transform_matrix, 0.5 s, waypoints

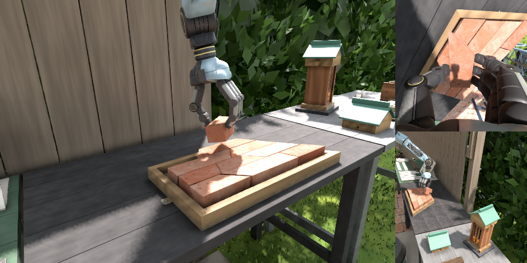R 507 -340 155, -20 6 -98, -95 25 21, 48, tips 0 -36 175, 30 35 178, 0 35 178, -30 35 178. Base. Camera 471 365 363, 13 -94 -33, -99 -13 -4
matrix: -0.258 -0.945 -0.199 0.507 -0.966 0.250 0.064 -0.340 -0.010 0.209 -0.978 0.155; gripper: 0.048; thumb: 0.000 -0.036 0.175; index: 0.030 0.035 0.178; middle: 0.000 0.035 0.178; ring: -0.030 0.035 0.178
base: 0.000 0.000 0.000

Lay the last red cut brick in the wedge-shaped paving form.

matrix: -0.751 -0.640 -0.165 0.622 -0.661 0.724 0.199 -0.281 -0.008 0.258 -0.966 0.133; gripper: 0.033; thumb: 0.000 -0.005 0.164; index: 0.030 0.017 0.174; middle: 0.000 0.017 0.174; ring: -0.030 0.018 0.174
